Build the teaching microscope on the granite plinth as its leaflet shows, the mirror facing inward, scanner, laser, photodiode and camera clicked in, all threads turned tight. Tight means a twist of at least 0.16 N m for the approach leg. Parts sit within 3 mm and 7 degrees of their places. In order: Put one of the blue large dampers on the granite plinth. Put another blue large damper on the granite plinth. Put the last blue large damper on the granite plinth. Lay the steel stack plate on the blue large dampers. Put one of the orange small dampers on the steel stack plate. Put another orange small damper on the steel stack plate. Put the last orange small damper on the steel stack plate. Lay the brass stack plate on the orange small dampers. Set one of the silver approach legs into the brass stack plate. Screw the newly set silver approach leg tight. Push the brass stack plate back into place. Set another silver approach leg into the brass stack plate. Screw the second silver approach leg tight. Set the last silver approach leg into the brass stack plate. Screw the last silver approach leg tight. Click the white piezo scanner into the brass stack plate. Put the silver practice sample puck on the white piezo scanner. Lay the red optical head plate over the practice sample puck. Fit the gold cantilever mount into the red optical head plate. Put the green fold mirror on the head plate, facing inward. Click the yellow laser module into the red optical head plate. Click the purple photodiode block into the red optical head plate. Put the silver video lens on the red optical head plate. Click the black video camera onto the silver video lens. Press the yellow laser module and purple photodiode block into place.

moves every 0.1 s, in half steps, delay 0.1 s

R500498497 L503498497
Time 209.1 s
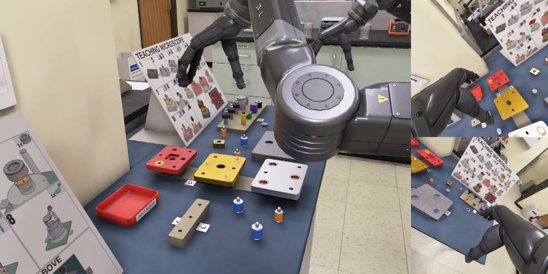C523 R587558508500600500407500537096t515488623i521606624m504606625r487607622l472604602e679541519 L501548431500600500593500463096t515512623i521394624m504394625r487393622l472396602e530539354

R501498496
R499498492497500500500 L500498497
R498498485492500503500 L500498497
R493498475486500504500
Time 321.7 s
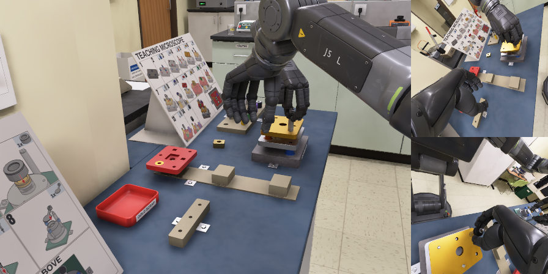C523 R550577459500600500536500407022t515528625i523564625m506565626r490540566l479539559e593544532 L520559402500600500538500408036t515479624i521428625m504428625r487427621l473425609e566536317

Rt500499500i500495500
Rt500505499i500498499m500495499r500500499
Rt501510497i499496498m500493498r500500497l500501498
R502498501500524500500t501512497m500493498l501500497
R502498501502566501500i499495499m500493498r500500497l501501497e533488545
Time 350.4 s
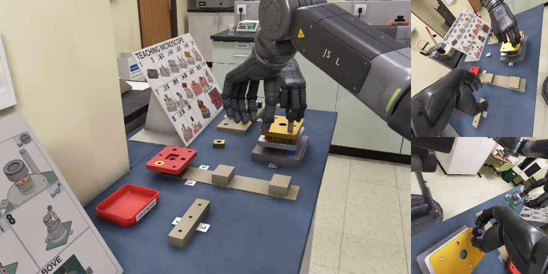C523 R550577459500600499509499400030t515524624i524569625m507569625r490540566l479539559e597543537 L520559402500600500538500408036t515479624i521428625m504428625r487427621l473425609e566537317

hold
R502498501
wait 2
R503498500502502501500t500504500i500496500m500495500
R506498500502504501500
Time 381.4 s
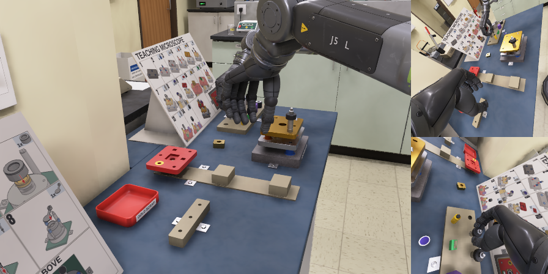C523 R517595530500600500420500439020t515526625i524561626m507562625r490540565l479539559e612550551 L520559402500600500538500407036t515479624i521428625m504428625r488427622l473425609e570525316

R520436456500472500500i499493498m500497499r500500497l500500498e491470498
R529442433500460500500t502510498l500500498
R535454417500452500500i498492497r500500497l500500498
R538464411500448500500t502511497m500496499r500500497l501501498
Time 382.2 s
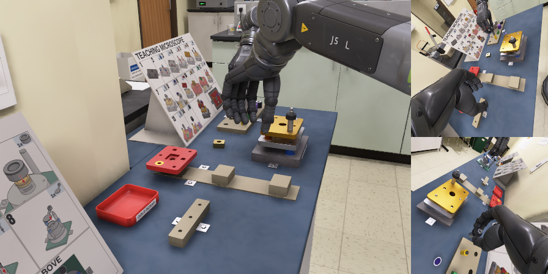C523 R529577502500600500466500406019t514527624i524560626m506562625r490540559l479541553e606544547 L520559402500600500538500407036t515479624i521428625m504428625r488427622l473425609e570525316

R539480412498450499500
R538482417498452499500r500501499l500501499
R528486434500462500500
R522494450500472500500
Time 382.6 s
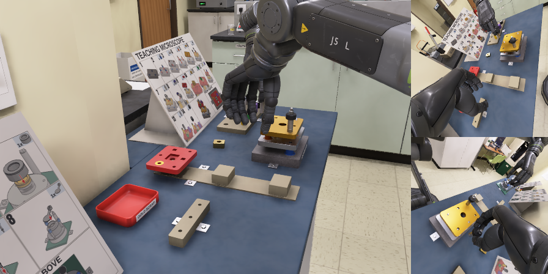C523 R536573483500600500503500400019t514527624i524560626m506562625r490541557l479541551e599542540 L520559402500600500538500407036t515479624i521428625m504428625r488427622l473425609e570525316

R515504471500484500500r499502499
R510508485498492499500
R505508494498496499500
hold
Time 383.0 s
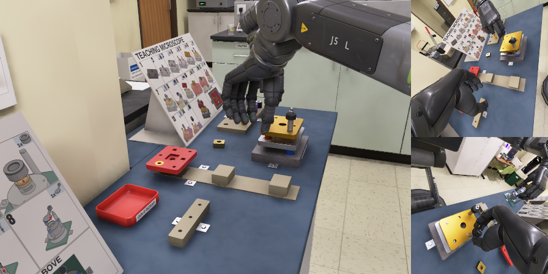C523 R540573475500600500517500401019t514527624i524560626m506562625r490543556l478541551e596543537 L520559402500600500538500407036t515479624i521428625m504428625r488427622l473425609e570525316

hold
hold
R504502501501500498500
R503508500504500498500
R503508500
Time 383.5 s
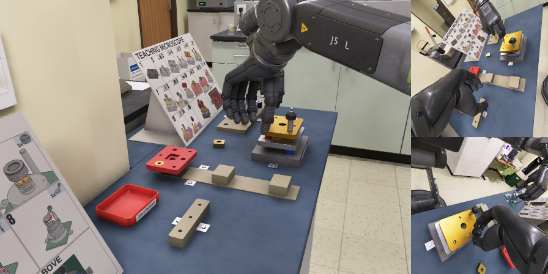C523 R540574475501600500518500402019t514527624i524560626m506562625r490543556l478541551e596543536 L520559402500600500538500407036t515479624i521428625m504428625r488427622l473425609e570525316

R503504500
R504504501
R503504503
hold
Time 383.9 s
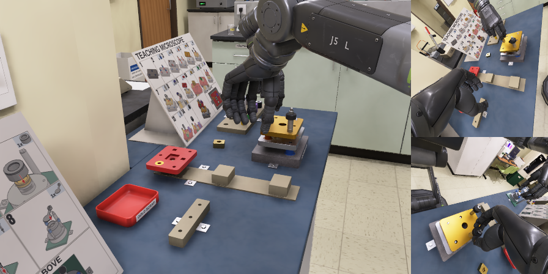C523 R540576475501600501518501402019t514527624i524560626m506562625r490543556l478541551e596544536 L520559402500600500538500407036t515479624i521428625m504428625r488427622l473425609e570525316

hold
R502500501499542502500t503514496i498489496e526498531
R502500501497584503500t504515496m500496498
R503498503497600503500
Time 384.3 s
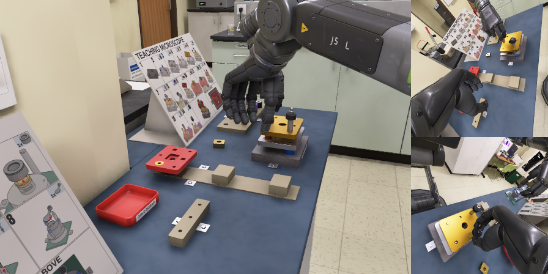C523 R540576475501600501507501400019t514527624i524560626m506561625r490543556l478541551e598544538 L520559402500600500538500407036t515479624i521428625m504428625r488427622l473425609e570525316

R503498503499600502500i497489496
R502500501500596500500m500495498e538466533
R502498501500594500500
R502500501500594503500e508484507
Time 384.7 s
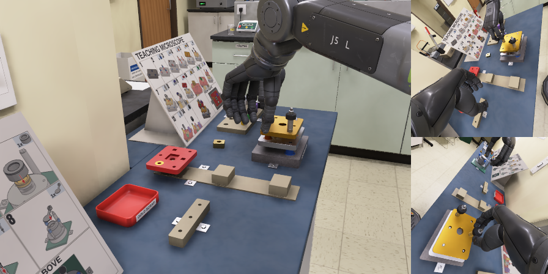C523 R540576475501600500439501421018t514528624i524560626m506562625r490543556l478541551e608540548 L520559402500600500538500407036t515479624i521428625m504428625r488427622l473425609e570525316

R502500501500596503500
R503498503500598500500
R503498503500600500500
R502498501500604500500
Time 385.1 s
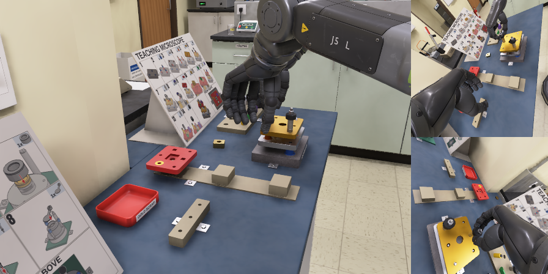C523 R539576475500600500402500479018t514528624i524560626m506562625r490543556l478541551e606536547 L520559402500600500538500407036t515479624i521428625m504428625r488427622l473425609e570525316

R502498501500604500500e440476435
R504498501501604498500e440464423
R504498501501604498500e448434417
R504500501501604498500e457412409
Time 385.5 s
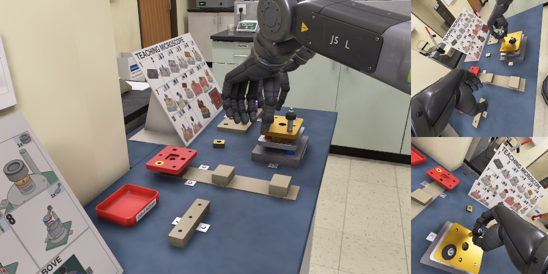C523 R539576475500600499414500552018t514528624i524560626m506562625r490543556l478541551e595531535 L520559402500600500538500407036t515479624i521428625m504428625r488427622l473425609e570525316

R506498500501604498500e469402401
R506498500501604498500e478410398
R504498501501604498500e482438405
R506498500500604500500e473506434
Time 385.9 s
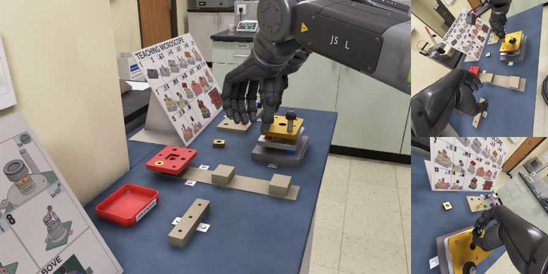C523 R540576476500600500474500596018t514528624i524560626m506562625r490543556l478541551e589512516 L520559402500600500538500407036t515479624i521428625m504428625r488427622l473425609e570525316

R506498500500604500500
R504498501498582499500e481528467
R504498498500540500500i498487496m500496499
hold
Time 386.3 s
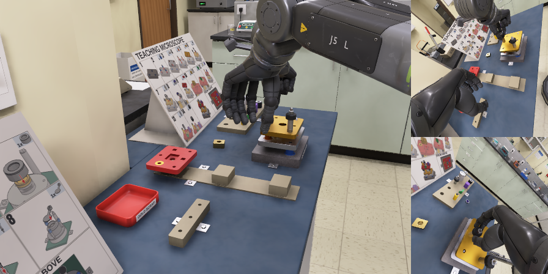C523 R540576476500600500543500590018t514528624i524560626m506562625r490543556l478541551e584515505 L520559402500600500538500407036t515479624i521428625m504428625r488427622l473425609e570525316

hold
hold
R503498500498496499500t502507498i499494498m500498499
R503498500498494499500t500501500i499500500m500501500
